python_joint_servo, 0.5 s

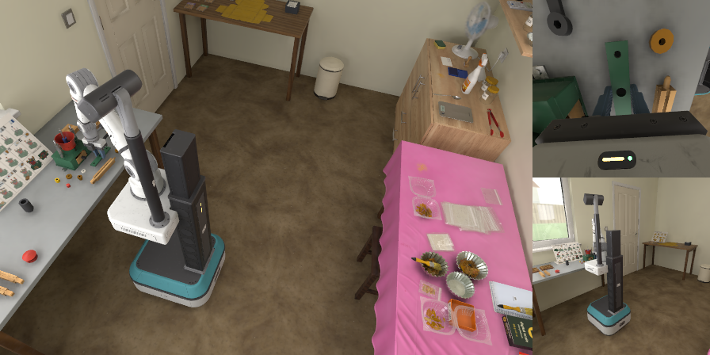R joints 24 40 118 0 22 -114, 476 -188 22, -1 0 -100, -100 0 1, 30. Torso joints 486. Base. Camera -667 831 1441, 12 -63 -77, -96 -27 7
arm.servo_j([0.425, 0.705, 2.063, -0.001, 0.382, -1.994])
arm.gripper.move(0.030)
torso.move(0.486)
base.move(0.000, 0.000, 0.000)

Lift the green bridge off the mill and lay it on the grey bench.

arm.servo_j([0.425, 0.727, 2.060, 0.000, 0.361, -1.994])
arm.gripper.move(0.045)
